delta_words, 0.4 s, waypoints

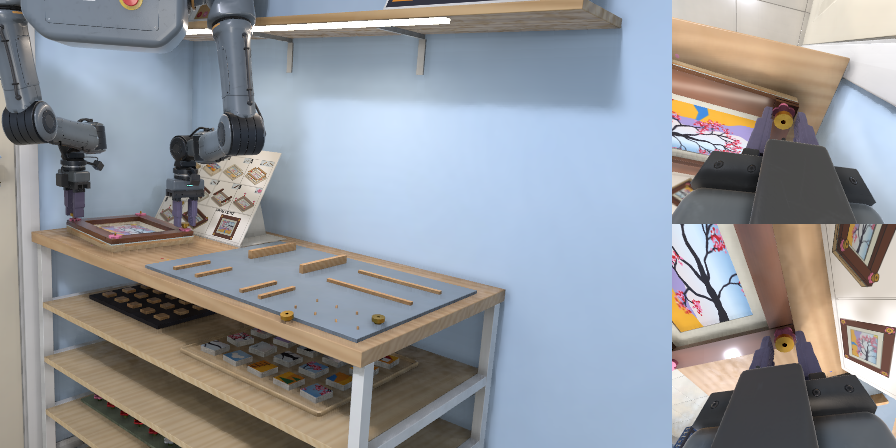R -408 340 1721, 0 100 0, 76 0 65, 33. L -739 341 1769, 1 100 0, -78 1 63, 33. Base. Camera 402, 1 18 98, 100 -6 0

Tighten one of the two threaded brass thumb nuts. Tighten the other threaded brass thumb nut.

R right 0 cw 1 close 33 L right 0 cw 1 close 33 B500500500
